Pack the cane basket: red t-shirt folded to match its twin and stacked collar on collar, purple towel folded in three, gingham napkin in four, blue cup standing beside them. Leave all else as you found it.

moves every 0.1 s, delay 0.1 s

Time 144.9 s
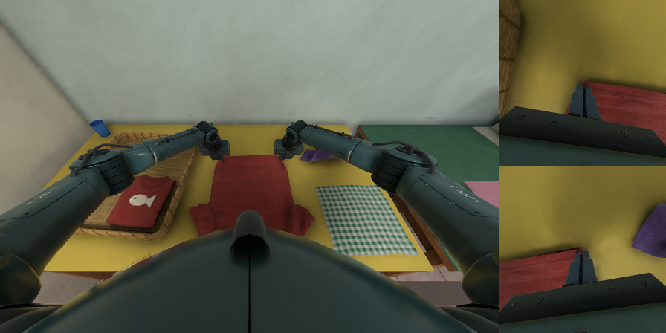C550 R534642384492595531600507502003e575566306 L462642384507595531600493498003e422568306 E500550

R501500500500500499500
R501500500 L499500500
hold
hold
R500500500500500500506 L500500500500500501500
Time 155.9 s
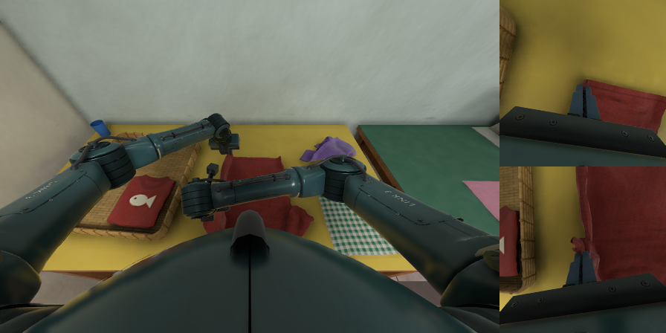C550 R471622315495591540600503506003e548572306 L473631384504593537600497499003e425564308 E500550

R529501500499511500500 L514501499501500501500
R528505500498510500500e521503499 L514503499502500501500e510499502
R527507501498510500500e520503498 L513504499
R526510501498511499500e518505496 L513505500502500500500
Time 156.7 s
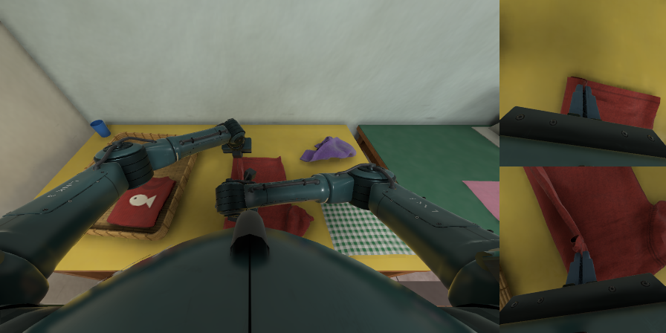C550 R493630315508593535597502475003e563577302 L484636384501591541600499500003e434566309 E500550

R512522500498511500500 L505511500502500501500
R508523500498511500500 L504512500
R505522501498510500500 L503511500501500501500
R502514500499506500500 L501507500
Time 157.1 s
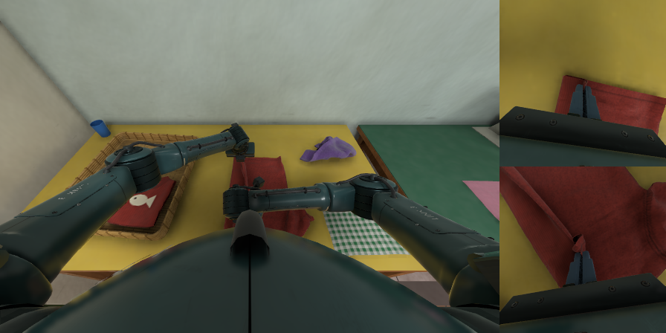C550 R497640315513594531591500460003e564582299 L486641384500590543600500500003e437568308 E500550

R500505500
hold
hold
L500500500
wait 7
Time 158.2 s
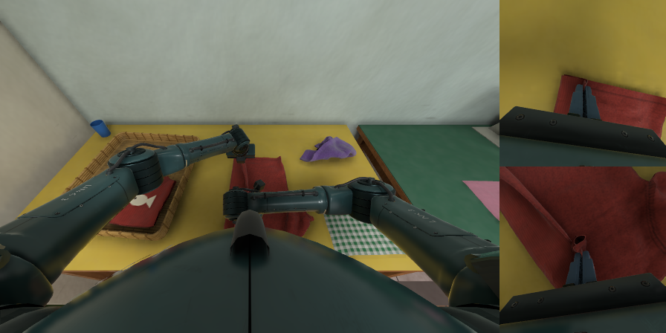C550 R497641315514594531591500458003e564583298 L486641384500590543600500500003e438568308 E500550

R499500500 L496501500
R497501500 L491502500
R496501500 L489502500
R496501500 L489502501
hold
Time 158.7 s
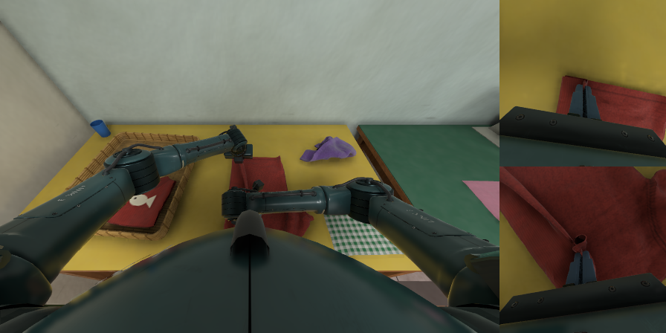C550 R496641315514594531591500458003e563583298 L483642384500590543600500500003e435569307 E500550

R500500500 L498501500
hold
hold
R501500500500500500510 L500500500500500500510
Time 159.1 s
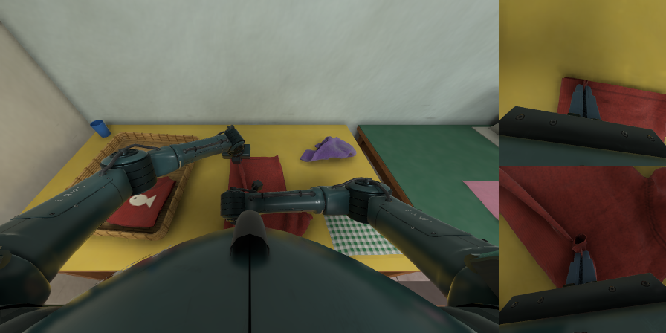C550 R495641315514594531591500458003e563583298 L482642384500590543600500500003e434569307 E500550

R501500500500500500514 L501500500500500500513
R502500500
R502500500500501500509 L502500500500500500510
L502500500
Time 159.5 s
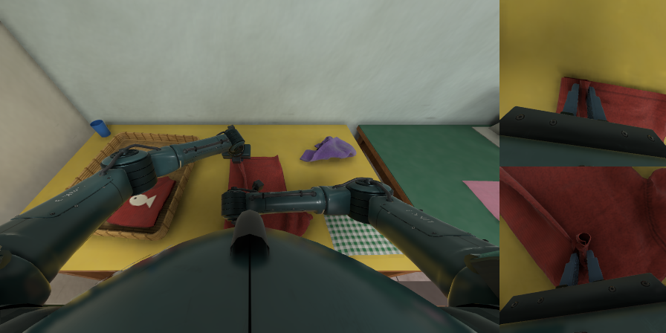C550 R496641315514594531591500458024e563583298 L482642384500590543600500500025e434569307 E500550

R501498500500500500500 L502498500
R502487500 L502487497
R503475500500500500503e504489508 L502474494501500500503
R503468500 L501468493e483484505
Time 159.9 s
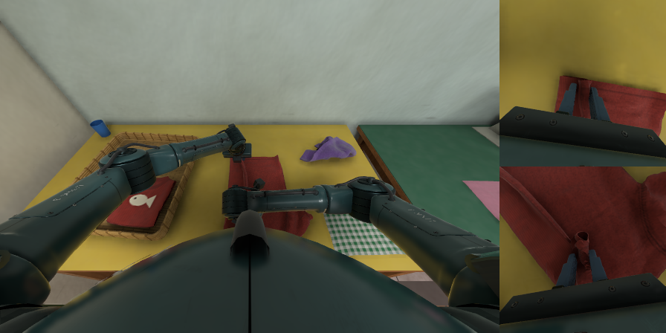C550 R497638315514594531591501458027e564583298 L483638383501590543600500499028e433568307 E500550

R506469501500499500500 L502469491499500500500
R517476510498496500500 L504474481497502501500
R529484520497494500504 L505479470496504501504
R534487525497492500500 L506481465495505501500
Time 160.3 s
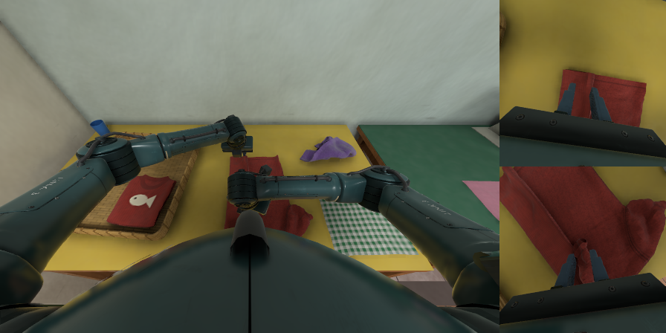C550 R502626318513595530592500461031e568577302 L484626376501591542600500498031e427562309 E500550

R535486525497492501500 L505482465494505501500
R535486525497492501500 L506482464494505501500
R535487524497492500504 L506482464495505501504e489491500
R535487525497492500500 L506482464495505501500e491489501
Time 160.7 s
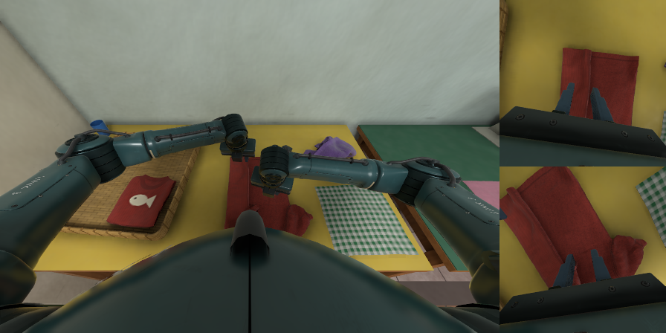C550 R519620330508596526597499474035e588567300 L488617359503594534599501489036e419559308 E500550

R535487525497492501500 L505482464494504501500
R535486525497492501500 L505482464494505501500
R535487524496492500505e523481492 L505482464494505501504
R535486525497492500500e520482492 L505482465494505501500
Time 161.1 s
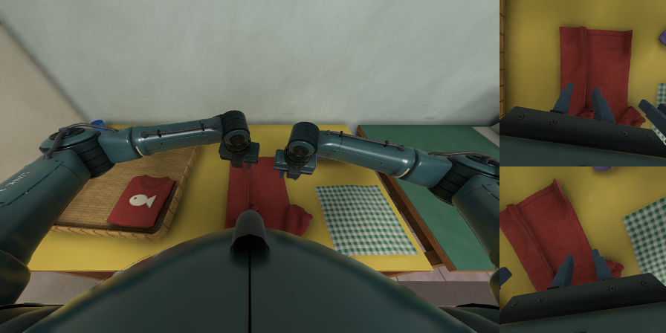C550 R532615340504597523599500484039e597562297 L490610346504596527599501483039e417556309 E500550

R535486525497491501500e518483492 L506481465494505501500
R535487524497491501500 L506481464494505501500
R533487523497492500500 L506483466495504501500
R521492514 L503489479497503500500
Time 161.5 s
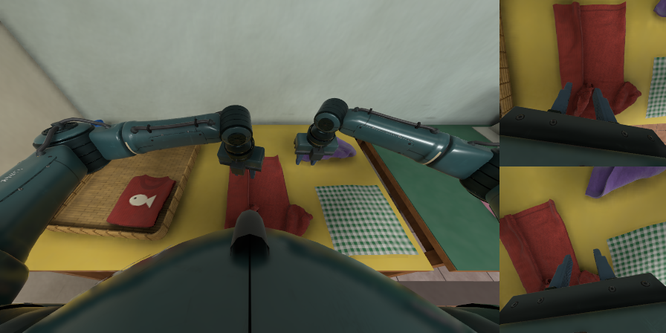C550 R548608351500598518600500498040e606554293 L493601329504598518597500475040e416553309 E500550

R507497505 L501496493498501500503
R500500500500500500500
L500501501500500500500
hold
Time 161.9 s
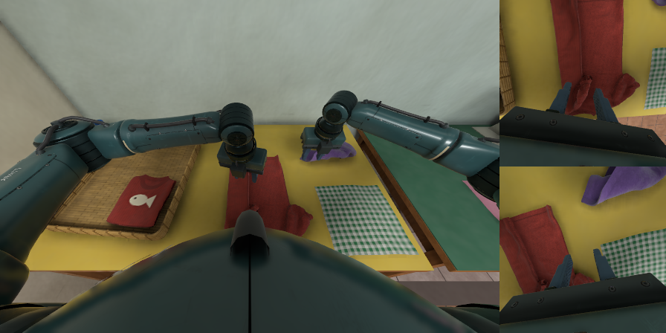C550 R550607352500598517600500499040e606553293 L493600327505598517597500474043e417553309 E500550

hold
L500500500
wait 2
R493508508501500500500 L512503489498503501500
R487515516503500500500 L524507478495505502500
R485518519504499500500 L529509473494506502500
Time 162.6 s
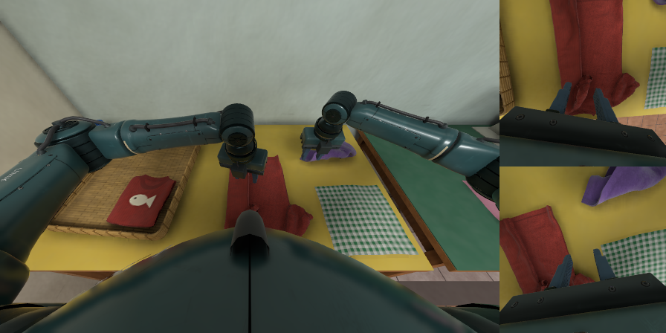C550 R548609355500598518600500499040e604555295 L496601324504599515596500472043e422554311 E500550

R486517519504499500500 L529509473494506502500
R486517518504500500500 L528509473495506502500
R485517518504500500500 L528508473495506502500
R485517518504500500500 L529508473494506502500
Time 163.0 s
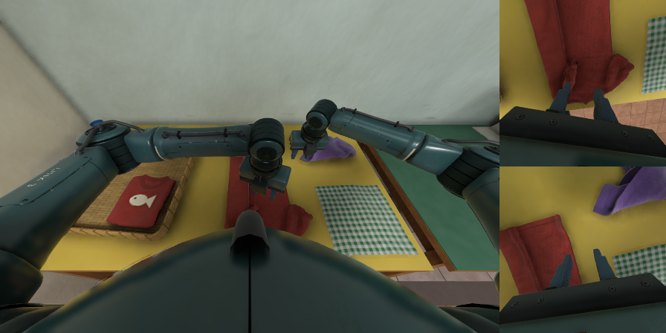C550 R542617362500597524600500500040e596559299 L509605313502600506593501463043e435558312 E500550

R486515517503500500500 L527508475494505502500e531503499
R492510511502500500500 L516505485497503501500
L505501495
hold
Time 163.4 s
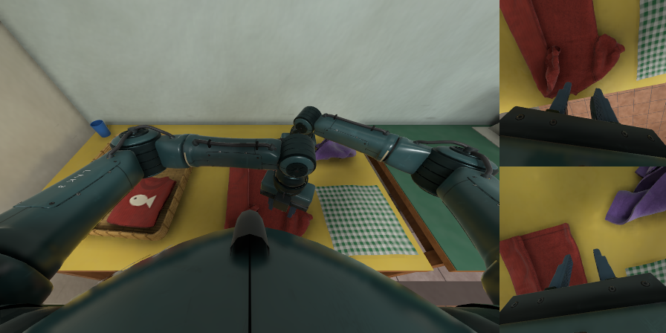C550 R538623368500596527600500500040e591561301 L518608305500600500591501458043e444559311 E500550

L500500500
R500500501 L503502500500501499497
R496504507 L513512501505504497500
R492509515501500500500 L524522503510506494500
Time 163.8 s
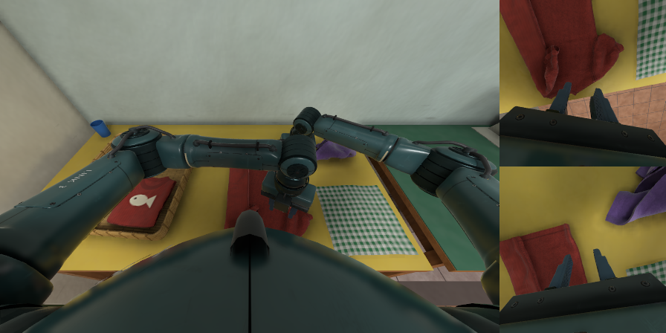C550 R538623369500596527600500500040e590561302 L519608305501600501590500457040e445560311 E500550

R490511518502500500500 L530527503512507492500
R490511518 L532528503513508491500
R490511518501500500500 L532527502513508491500
R490511518501500500497 L532527502513508491496
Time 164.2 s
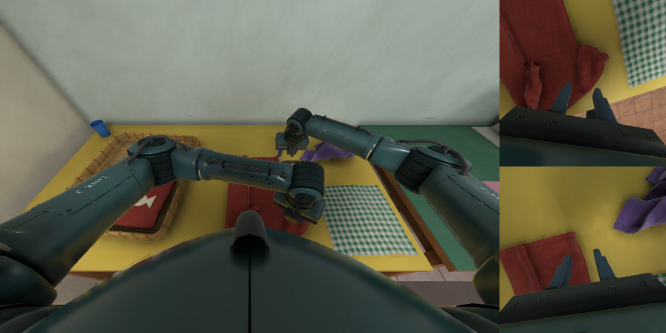C550 R534627375500596529600500500040e584563304 L530619306511598516586499448040e450563309 E500550

R490511518502500500500 L531527503513507491500
R490511517 L529527502512507491500
R494517511 L519526501508505494500e510511492
R498523504 L507526500e505509494
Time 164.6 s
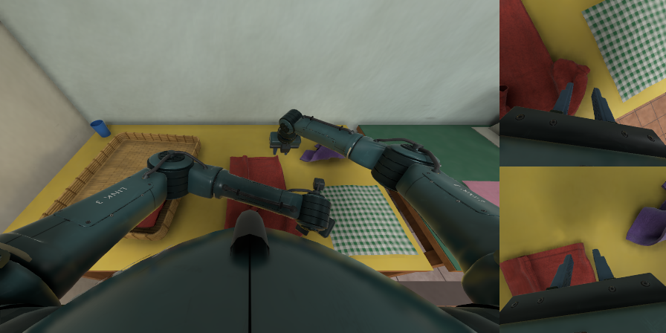C550 R529633383500595530600500500037e572565307 L544632308526591533579500438036e458570304 E500550

R501526501 L501526500
R500524500 L500524500
R500515500 L500515500
L500505500
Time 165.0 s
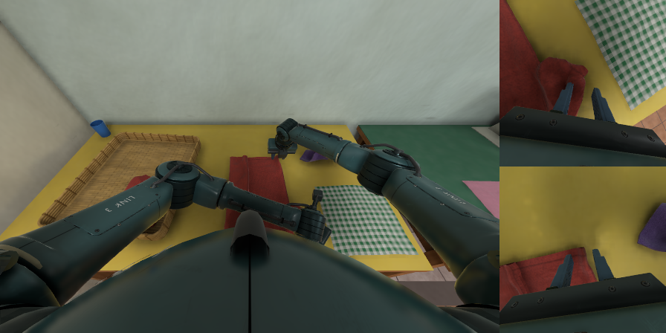C550 R529643384500595530600500500037e568569306 L544642308527590534578500438036e458574302 E500550

hold
hold
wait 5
L500501500
R500502500 L500502500
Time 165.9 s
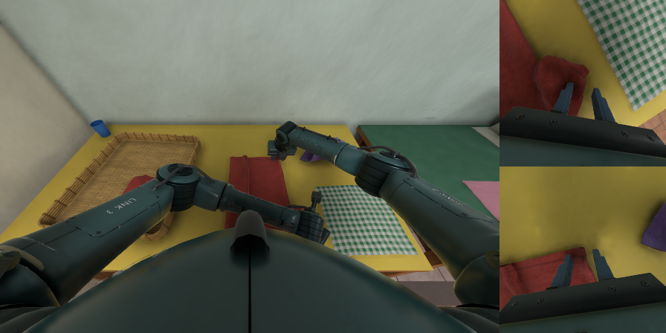C550 R529643384500595531600500500037e568569306 L544643308527590534578500438036e458575302 E500550

R500503500 L500503500
R499503500 L500503500
R499502500500500500493 L500502500500500500493
R498502500 L498501501
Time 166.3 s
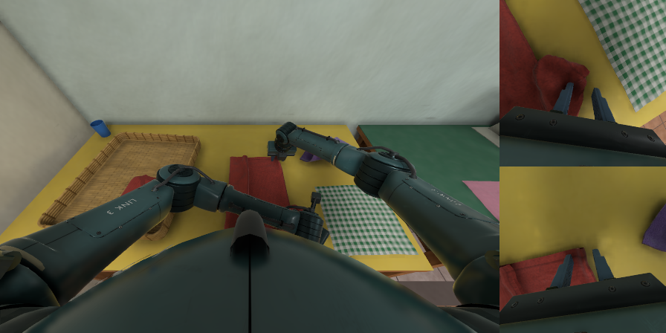C550 R529644384500595531600500500037e567570306 L544644308527590534578500438036e458575302 E500550

R496501500500500500489 L497501503500500500486
R495500500 L497500503
R496500500500500500493 L497500503500499500494
R496501500 L496501503
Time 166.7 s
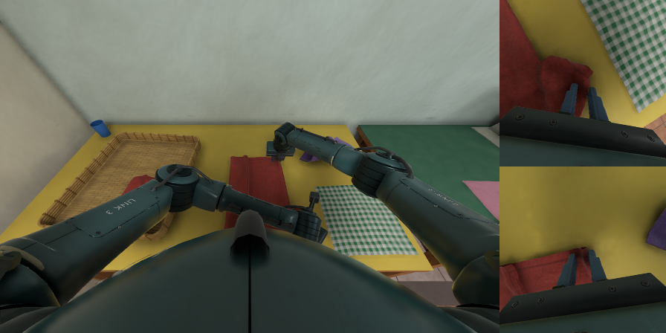C550 R528645384500595531600500500019e566570306 L543644308527590534578500438017e457575302 E500550

R496503500500500500493 L497502503500500500494
R495504500 L497503502
R496504500500501500495 L497503502499500500495
R495504500 L496503503
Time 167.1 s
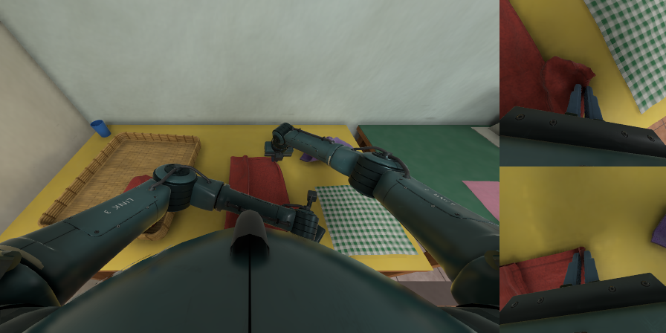C550 R526645384500595531600500500004e564570307 L542644310527590535578500438005e456575303 E500550

R496504500500500500500 L497503503
hold
hold
hold
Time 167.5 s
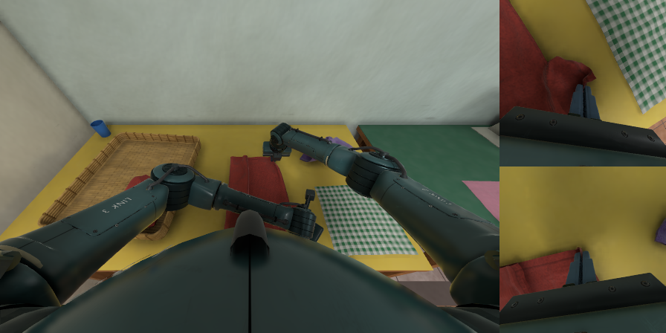C550 R524645384500595531600500500003e563570307 L541644310528590534578499438003e455575303 E500550

L498504501
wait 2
R499500499500500500500 L496493502499495499500
R499497499 L494483502498490496500
R498494500501500500500 L493476501497488494500
R497491500502500500500 L489476500497487495500
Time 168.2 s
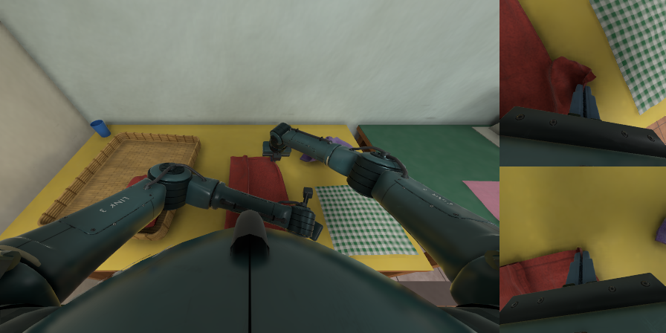C550 R524644384500595531600500500003e564570306 L540641310528590535583496444003e453575303 E500550

R495491500 L486477500498487495500
R495492500501500500500 L483478501498488495500e482497504
R494493500501500500500 L479480501497488495500e479496504
R494494500501500500500 L476482501497488495500e476498502
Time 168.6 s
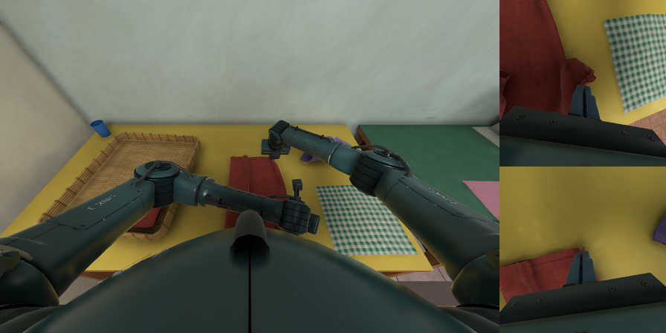C550 R522641384500594533600500500003e565569307 L534631310528589537591488460003e446574304 E500550

R492494500501500500500 L474485501497487495500e474501500
R491495500502500500500 L473488500497487495500e473502498
R491496500 L472490501497488495500
R491497500 L471493501497488495500
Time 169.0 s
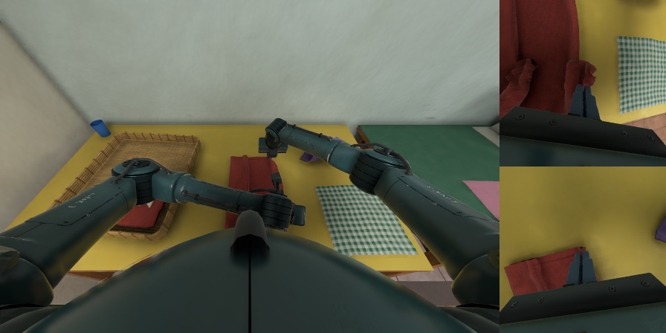C550 R519638384500594535600500499003e564568307 L523624310528588538595479478003e435574304 E500550

R491498500501500500500 L470496501497488495500
R491498500502500500500 L470499501497488495500
R491500500 L471502501498488495500e471503489
R491501500501500500500 L473505500498487495500e472504488
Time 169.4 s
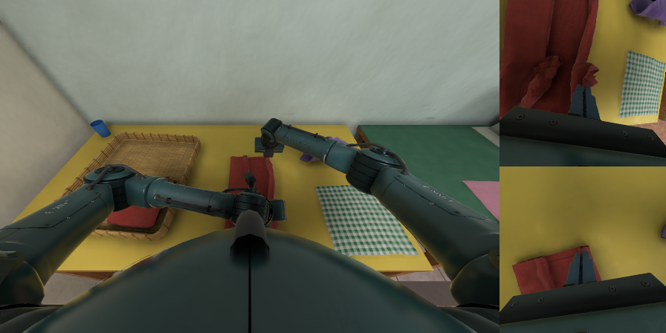C550 R515637384500593537600500500003e562568308 L509622311528587540595470498003e418576300 E500550

R492502500502500500500 L474509500497487495500e473505486
R493503499 L476511501497488495500
R494505499501500500500 L479514501497488495500
R495506500501500500500 L481516501497488495500
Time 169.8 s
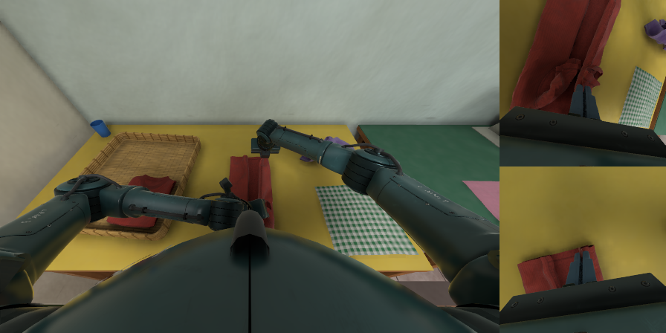C550 R512638384500592539600500500003e559569307 L498626311527587542591463517003e408579293 E500550

R495506500 L485519500497488494500
R496507500502500500500 L488520500497487494500
R497507500 L492522500497487495500e494510486
R499507500 L495521501498489496500e498509489
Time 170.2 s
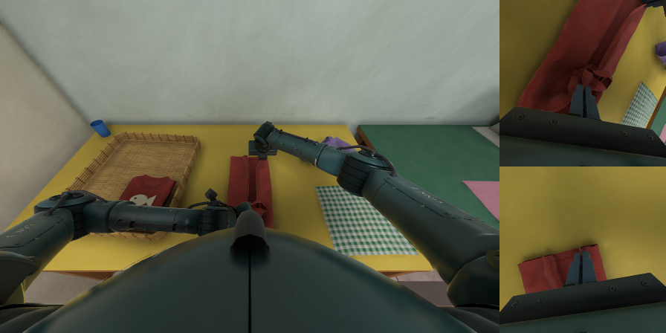C550 R510640384500591541600500500003e558570307 L492633311526586543584458533003e403582287 E500550

R500504500501500500500 L498514500499493497500
R500502500
hold
hold
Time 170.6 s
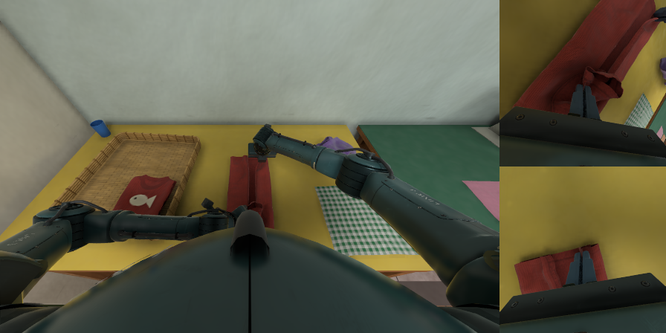C550 R509642384500591542600500500003e557571307 L491639311525586545578455542003e402585284 E500550

hold
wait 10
R499500500500500500510 L500500500500500500510
R498500500500500500512 L499500500500500500512
R498500500
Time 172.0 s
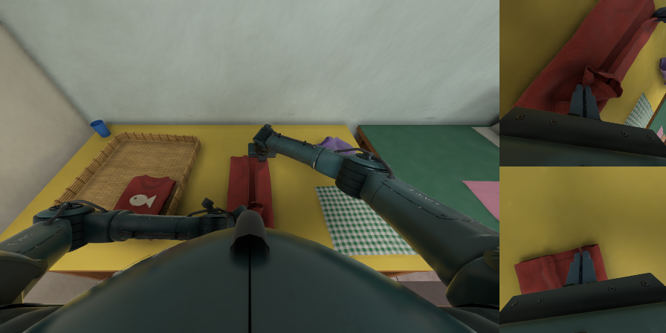C550 R509642384500591542600500500003e557571307 L491639311525586545579455542011e402585284 E500550

R498500500500500500519 L499500500500500500507
R498500500
R498498500500500500517 L499499499
R498488497 L498490496
